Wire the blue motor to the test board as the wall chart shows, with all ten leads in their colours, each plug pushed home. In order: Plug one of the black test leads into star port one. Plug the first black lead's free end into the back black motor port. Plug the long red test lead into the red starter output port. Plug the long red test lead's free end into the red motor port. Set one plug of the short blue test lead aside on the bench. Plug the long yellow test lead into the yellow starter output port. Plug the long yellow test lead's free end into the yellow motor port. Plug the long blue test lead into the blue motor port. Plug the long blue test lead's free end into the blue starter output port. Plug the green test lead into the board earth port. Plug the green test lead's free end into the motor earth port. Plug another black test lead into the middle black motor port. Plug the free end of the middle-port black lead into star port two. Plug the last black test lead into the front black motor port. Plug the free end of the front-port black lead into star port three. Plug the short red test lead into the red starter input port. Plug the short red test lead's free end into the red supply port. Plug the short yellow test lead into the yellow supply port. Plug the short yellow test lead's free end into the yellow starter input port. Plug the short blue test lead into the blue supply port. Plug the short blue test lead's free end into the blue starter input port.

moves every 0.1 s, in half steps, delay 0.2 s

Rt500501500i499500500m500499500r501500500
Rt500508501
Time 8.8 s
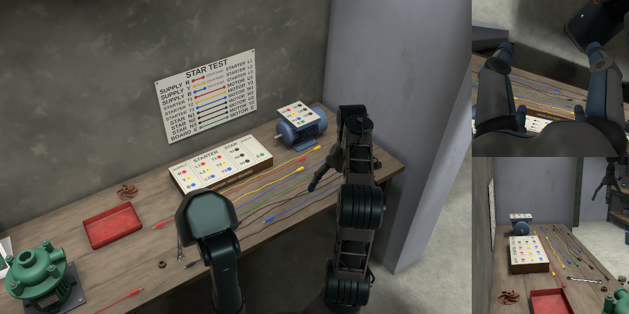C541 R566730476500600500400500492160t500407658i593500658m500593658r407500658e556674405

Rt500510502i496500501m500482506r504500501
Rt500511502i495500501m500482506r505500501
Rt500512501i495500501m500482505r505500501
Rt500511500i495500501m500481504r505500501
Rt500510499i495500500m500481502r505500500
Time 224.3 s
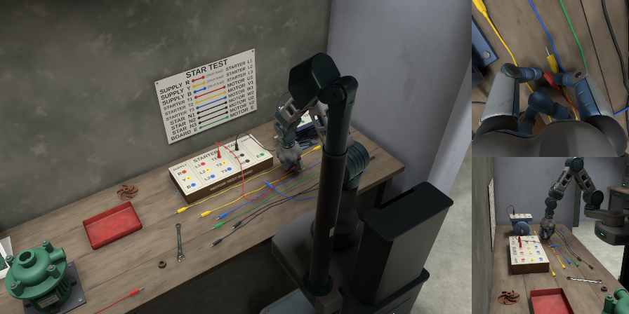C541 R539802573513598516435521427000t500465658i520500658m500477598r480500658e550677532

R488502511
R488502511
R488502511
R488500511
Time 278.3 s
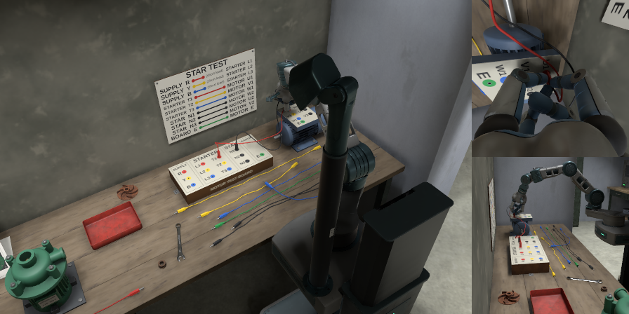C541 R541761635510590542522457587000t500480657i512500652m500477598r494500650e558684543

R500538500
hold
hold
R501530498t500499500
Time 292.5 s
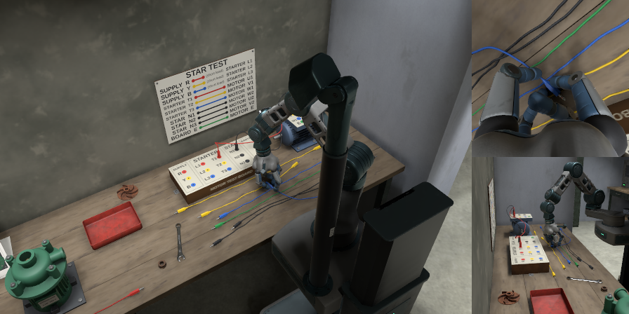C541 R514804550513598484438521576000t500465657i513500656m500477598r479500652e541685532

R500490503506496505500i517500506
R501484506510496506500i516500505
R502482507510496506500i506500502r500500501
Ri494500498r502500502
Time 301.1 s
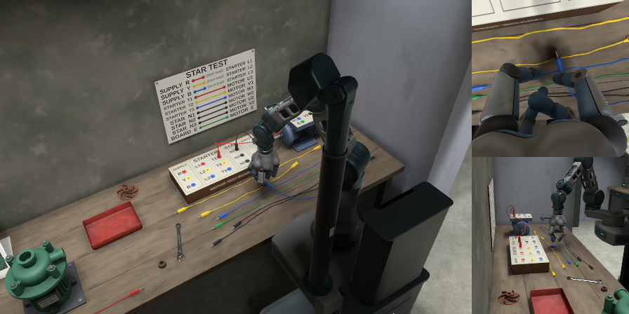C541 R510790545500600500592500460000t500465657i519500657m500477598r480500657e550671518

R497500497500512500500e454472493
R496500489501518498500e460480485
R499500492501526498500e464488483
R503500500500532500500e461490481
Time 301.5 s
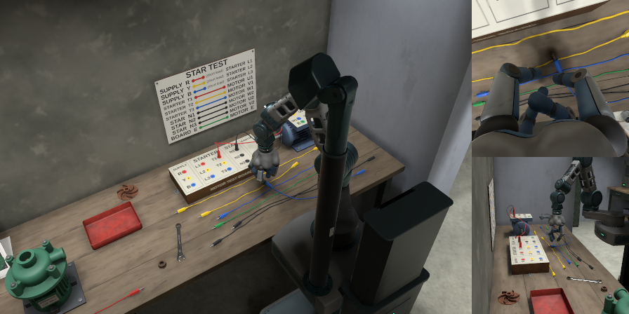C541 R510790546500600499588500452000t500465657i519500657m500477598r480500657e545668518

R500502500500534500500
R498500499501534498500
R502500501501530498500
R500500500
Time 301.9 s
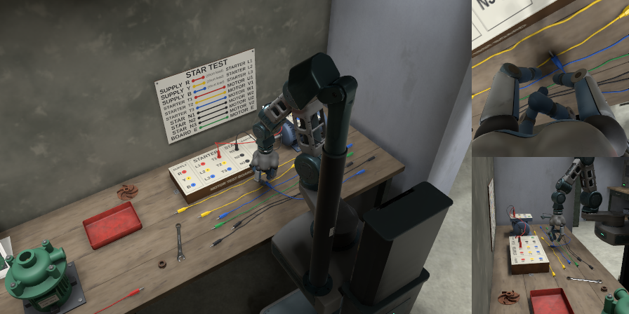C541 R510790544499600500576500434000t500465657i519500657m500477598r480500657e538666514

R503500500500506500500
hold
hold
hold
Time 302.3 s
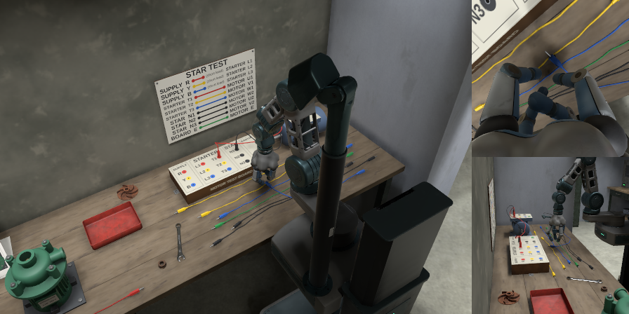C541 R510790544500600500566500425000t500465657i519500657m500477598r480500657e533665511

hold
R508512512502498501500
R515528523505496504500e503510537
R520544529508494506500e509516555
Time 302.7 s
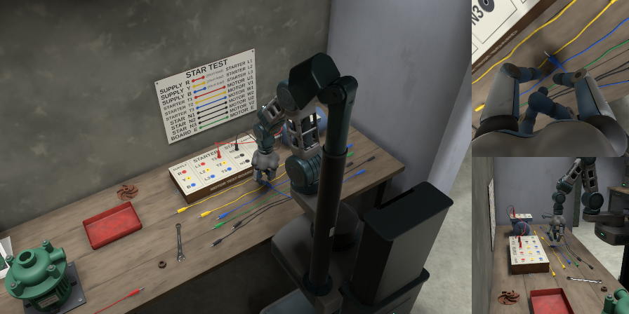C541 R510790544500600500566500424000t500465657i519500657m500477598r480500657e533665511

R521550528508494506500e504520558
R514542517505496504500e493518546
R505530507e486514530
R500520500
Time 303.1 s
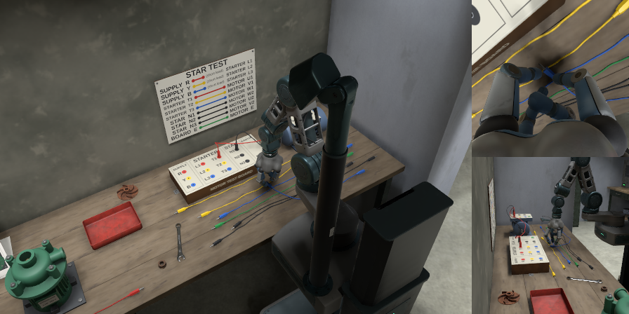C541 R514798550496600504568505427000t500465657i519500657m500477598r480500657e534668522

R500514500
R500510500
R500510500t500501500
hold
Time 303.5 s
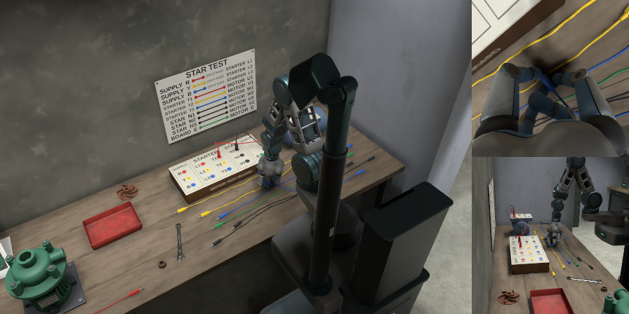C541 R514803551496600505569507428000t500465657i519500657m500477598r480500657e531671526

Rt500501501
Rt500502501i501500500
R503506497t500503501r499500501
Rt500504499i502500501
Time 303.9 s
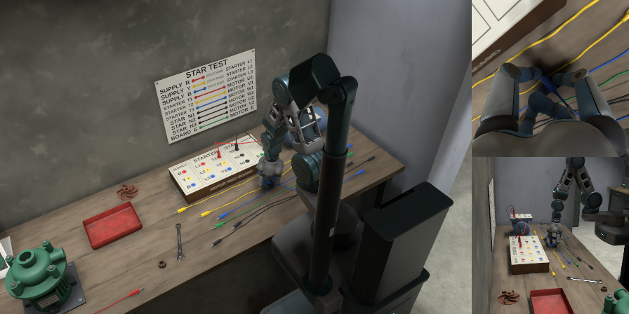C541 R514804551495600506569508428000t500464658i519500657m500477598r480500657e531671527

Rt500504498
Rt500504497r498500501
Rt500501498i503500502r497500502
hold
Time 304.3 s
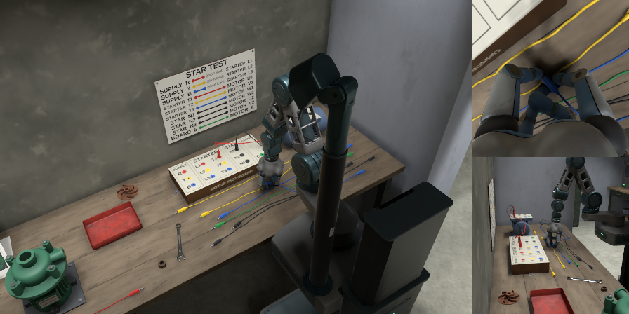C541 R514804551495600505569507428000t500467658i520500657m500477598r481500657e531671527

hold
Rt500497502i501500500r499500500
hold
Rt500494502i494500500r511500497
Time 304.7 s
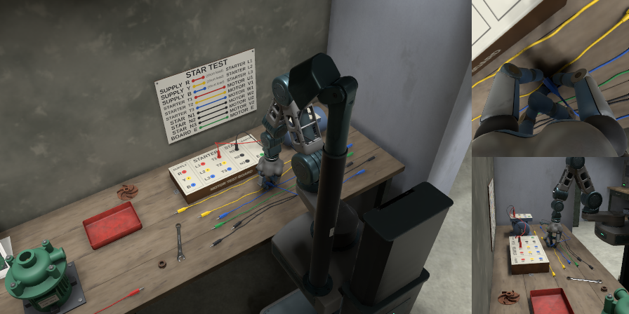C541 R514804551495600505569507428000t500468656i520500657m500477598r481500657e531671527

Ri493500500r516500492
R501506496500500500500t500498500i493500500r514500493
Ri493500500
Rr508500495
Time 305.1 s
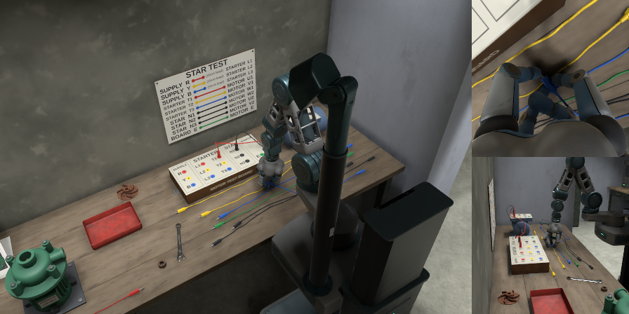C541 R515804552496600505569507428000t500463658i516500657m500477598r488500655e531671527

hold
Ri492500497
Ri492500495r508500496
Ri495500496
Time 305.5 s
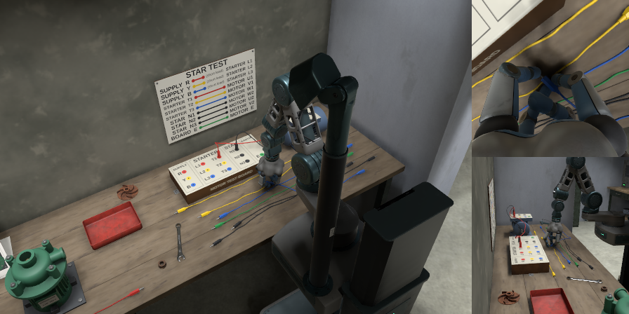C541 R515804551496600506569508428000t500463658i516500659m500477598r490500653e531671526

Ri496500497
Ri494500496
Ri493500496
Ri491500496
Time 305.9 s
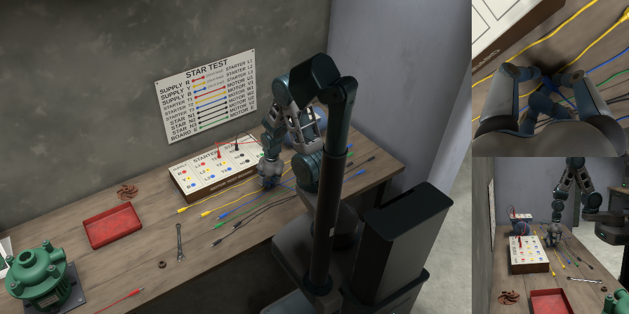C541 R514804551496600506569508428000t500463658i517500658m500477598r491500653e531671527

Ri489500496
Ri491500498
R500504497i492500499
R500490497i493500500
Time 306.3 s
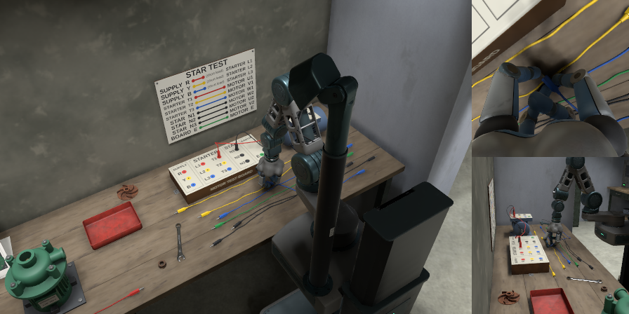C541 R514804551496600506569507428000t500463658i518500657m500477598r491500653e531671527

R500474497i492500499
R502458494500492500500i490500497r508500496e544480466
R506450487498482499500i489500494r509500495e560478462
R511454475497474500500i492500496e568482463
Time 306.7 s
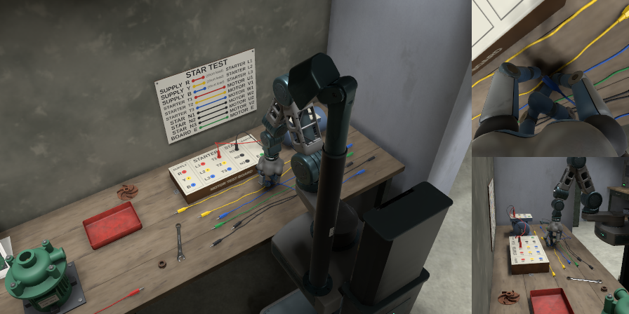C541 R514802551496600506569507428000t500463658i518500660m500477598r491500653e532670524

R511464462497466500500i495500497e568486466
R513474456497462500500i496500497e563492472
R513482453497462500500i497500497r508500495e553496477
R511492449496462502500e544498482
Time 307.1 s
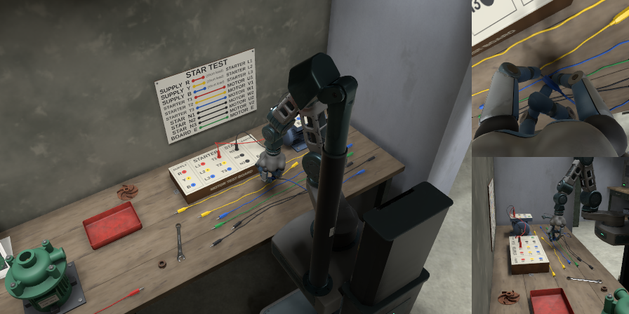C541 R516792546495600504581506442000t500463658i519500660m500477598r492500652e546666516

R511496446496462502500e538500485
R512500448497462500500e533500486
R512504448499462502500e527502486
R509506445497462503500e523502485
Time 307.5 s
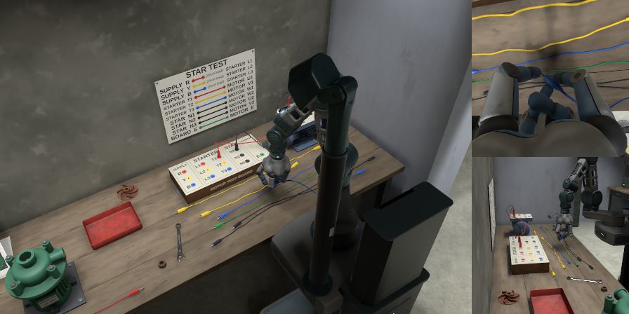C541 R519790535494600501594506466000t500463658i521500659m500477598r495500651e556665511

R509506445497462503500e521502484
R509508445499462502500e518504484
R511510446499462502500e514502483
R508510450497462503500e509502486
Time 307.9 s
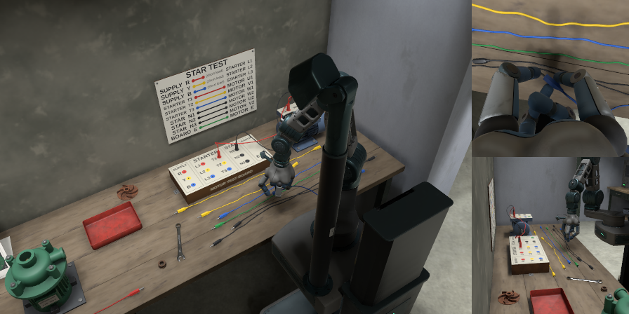C541 R521791524492600498600507494000t500463658i522500659m500477598r495500651e561665508

R506512453497462503500e507506485
R503514456499462504500e502508486
R500516456499462504500e496510486
R496520461499462504500e490512487
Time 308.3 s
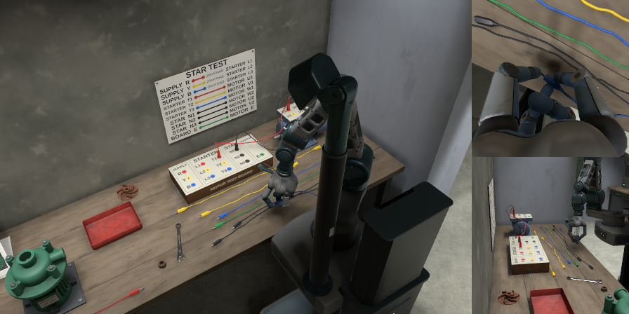C541 R522793513492600495597509522000t500463658i522500659m500477598r495500651e563666504

R494522466499464504500e486516488
R496524471499468504500e484516492
R494528476499472504500e482518493
R496526486500482503500e483518496
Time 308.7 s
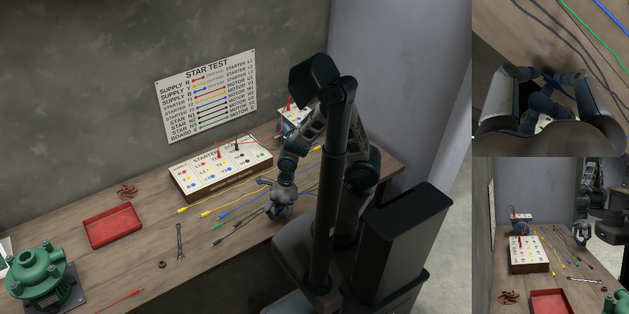C541 R522797504491599493587512548000t500463658i522500659m500477598r495500651e561669501

R499522494e486514498
R498512499
hold
hold
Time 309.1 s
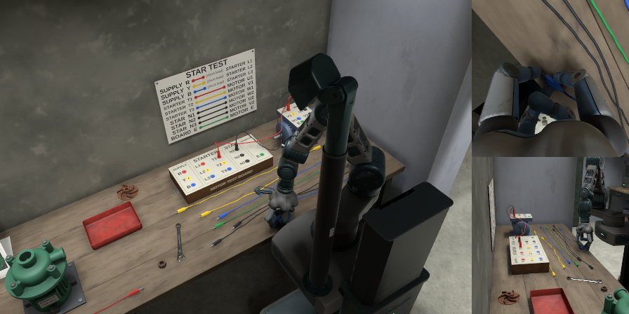C541 R521803501490599492579513560000t500463658i522500659m500477598r495500651e557673500

hold
Rt500502500i504500499r493500501
Ri507500499r493500500
Rt500502500i507500499r493500500
Ri500500499r490500503
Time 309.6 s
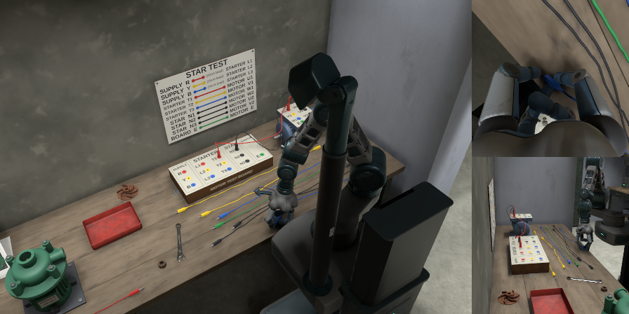C541 R521803500490599491579513560000t500463658i522500659m500477598r494500651e557673500

Ri496500499r487500505
Ri495500499r491500505
Rr495500504
Ri498500500
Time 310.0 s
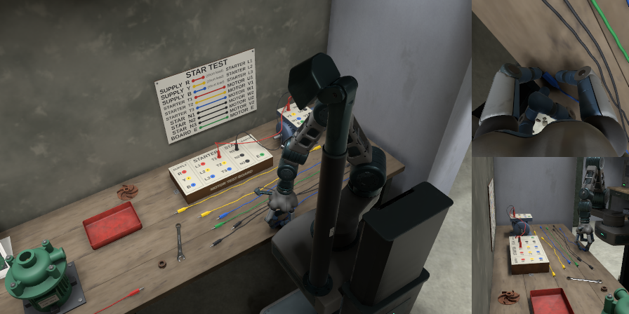C541 R521803500490599491579513560000t500465658i526500658m500477598r482500653e557673500

Rr500500501
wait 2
R500488500
R499474502501502498500
R490452502
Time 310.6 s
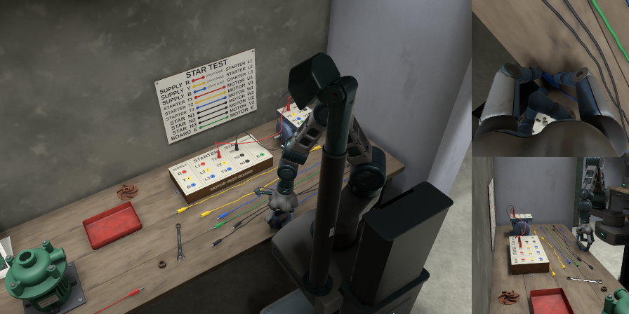C541 R521803500490599491579513560000t500465658i522500658m500477598r478500657e557673500

R473436504503504497500
R444436511501504496500
R416444516501504496500
R397460521501504496500
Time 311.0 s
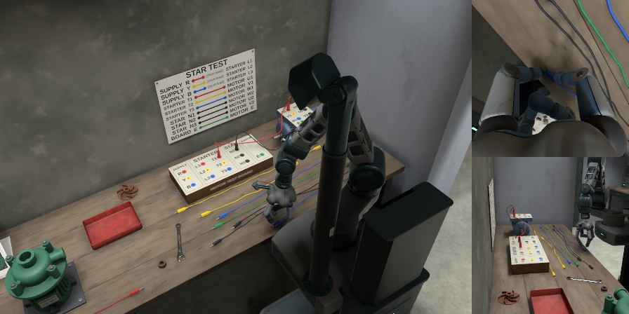C541 R519794501491599493580512558000t500465658i522500658m500477598r478500657e564669498

R391472521503504497500
R390478520503504497500
R390480520503502497500
R391480521504502498500
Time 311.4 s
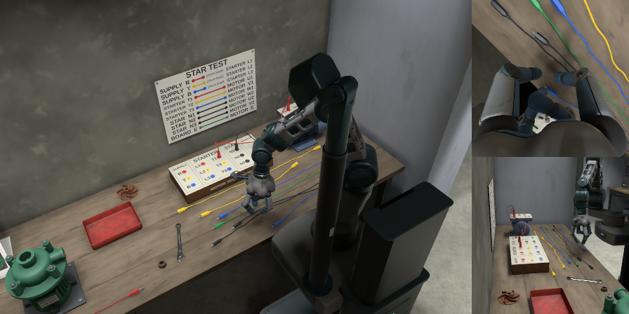C541 R499784505493600494582509556000t500465658i522500658m500477598r478500657e555670502

R391480521504504498500
R392478520e420532514
R391480521501504498500e423536514
R391480521503504500500
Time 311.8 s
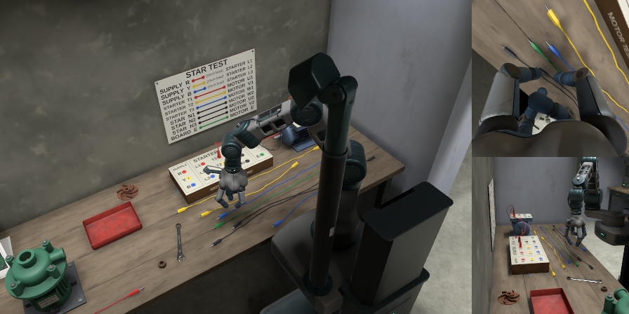C541 R475780510496600496584506554000t500465658i522500658m500477598r478500657e538675506

R390482520504502498500
R391492518504502498500
R395508519504504498500
R413544516504504498500
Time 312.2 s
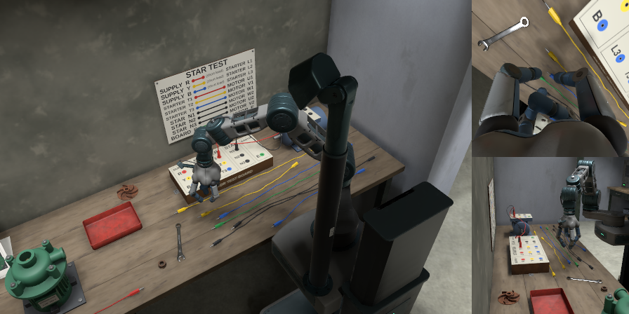C541 R452775514498600497585503553000t500465658i522500658m500477598r478500657e520683508

R436574511503504500500
R460572508
R479550506502502501500
R493526502
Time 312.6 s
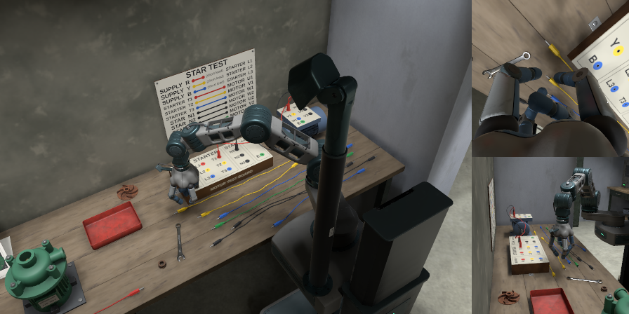C541 R433783517500600499586500550000t500465658i522500658m500477598r478500657e501693509

hold
hold
hold
hold
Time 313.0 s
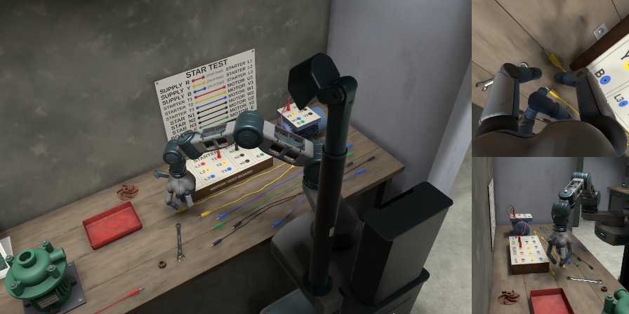C541 R430790518500600500587500550000t500465658i522500658m500477598r478500657e497697510

hold
R500500500
hold
hold
Ri498500500r502500500
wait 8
R491514511499500502500
R481528520498498506500e493526515
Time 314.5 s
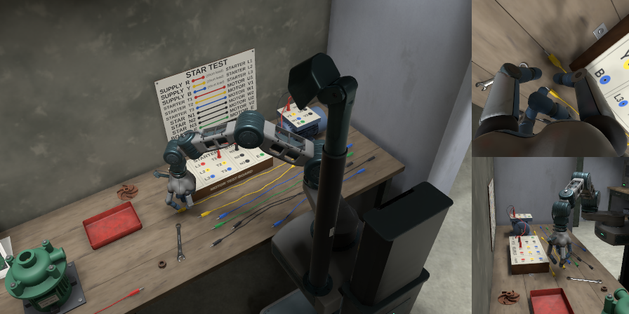C541 R431790518500600500587500550000t500465658i520500658m500477598r480500657e497697510

R475542526495498509500e489534522
R477548525495498509500e486538523
R484542516
R495532506
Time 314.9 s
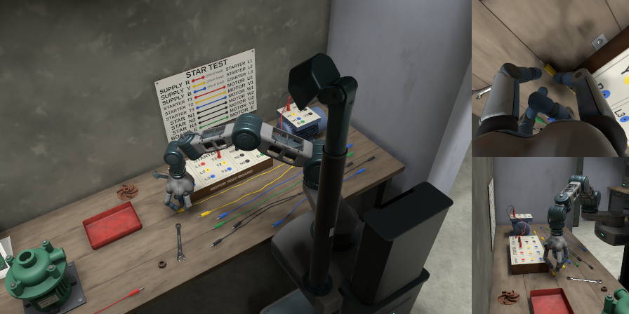C541 R427797522496600497586505550000t500465658i520500658m500477598r480500657e495702512

R500520500
R500514500
R500512500
R502510501
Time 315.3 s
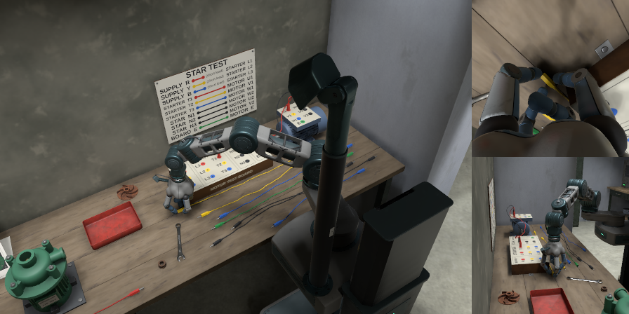C541 R425803523494600497586507551000t500465658i520500658m500477598r480500657e493707514

hold
hold
R503508500
Rt500499501
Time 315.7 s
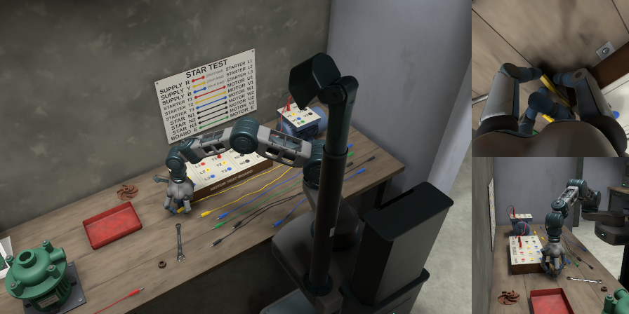C541 R425804523493600496586508551000t500465657i520500658m500477598r480500657e493707514

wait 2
Ri496500500r512500496
Rr516500492
Rt500499500r516500492
Ri497500500r515500491
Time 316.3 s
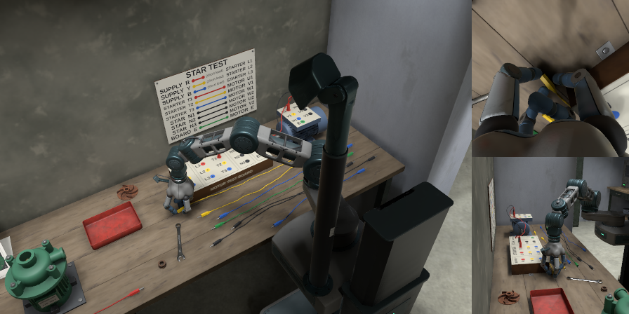C541 R425804523493600496586508551000t500465657i518500658m500477598r485500656e493707514

Ri494500498r515500490
Rt500501499i491500497r514500490
Rt500502500i488500496r514500490
R502510501498500499500t500502500i487500495r514500490
